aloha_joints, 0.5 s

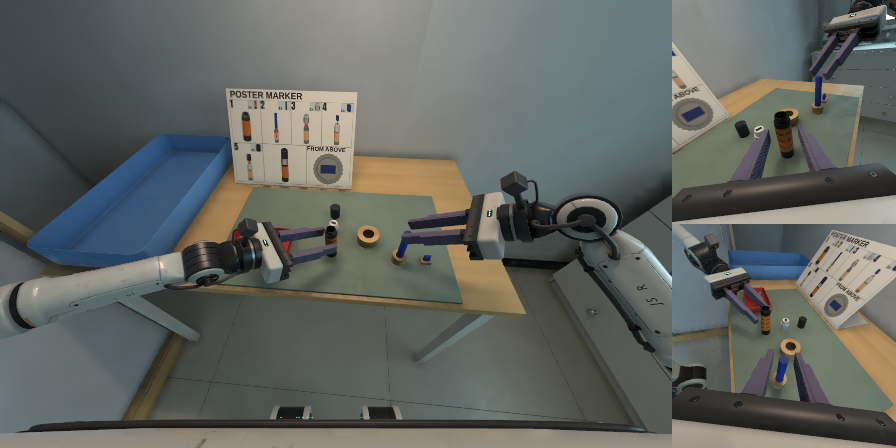R joints 13 49 -9 119 -97 68 -31, 465 -168 892, 39 70 -60, 88 -48 0, 37. L joints 51 54 -83 114 -136 9 16, 480 27 839, 47 -80 -37, -86 -51 1, 51. Torso joints 312. Base. Head 0 49. Camera 148 0 1278, 66 0 -75, 0 -100 0
[0.895, 0.943, -1.450, 1.983, -2.366, 0.159, 0.275, 0.39, 0.218, 0.852, -0.154, 2.078, -1.699, 1.178, -0.543, 0.29, 0.312, 0.000, 0.000, 0.000, 0.001, 0.851]

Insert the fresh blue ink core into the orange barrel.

[0.895, 0.852, -1.450, 1.909, -2.437, 0.174, 0.337, 0.40, 0.225, 0.839, -0.172, 2.071, -1.716, 1.172, -0.541, 0.29, 0.311, 0.000, 0.000, 0.000, 0.001, 0.851]
